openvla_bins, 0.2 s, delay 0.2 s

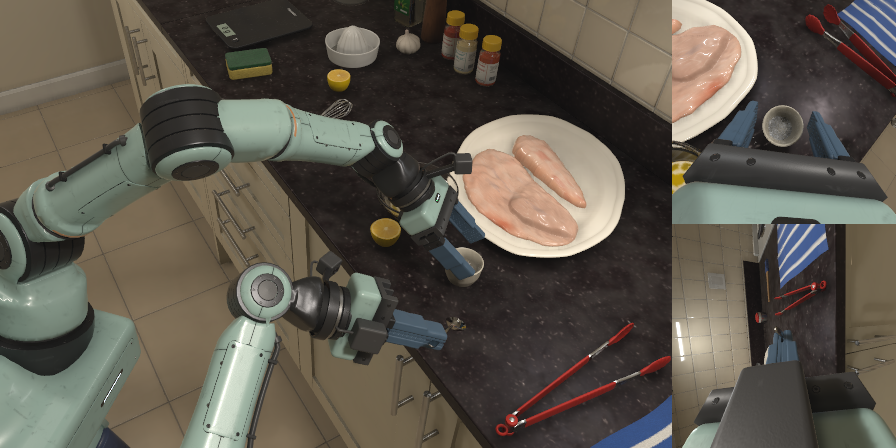R 119 137 828, 92 25 29, -35 86 38, 1. L 202 43 1027, 67 67 33, -34 66 -67, 71. Camera 1722, 0 -71 -70

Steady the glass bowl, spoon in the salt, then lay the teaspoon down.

128 128 128 128 128 128 0 118 98 145 122 112 118 146
